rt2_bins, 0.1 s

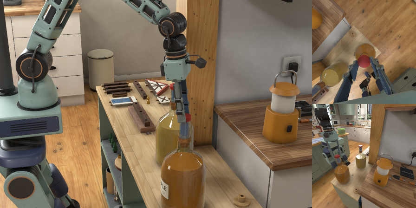R 467 -282 349, 12 -6 -99, -51 -86 -1, 43. Base. Camera 38 -1557 946, 24 89 -39, 97 -26 0

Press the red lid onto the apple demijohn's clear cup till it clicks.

0 129 128 128 134 137 128 192 128 128 128
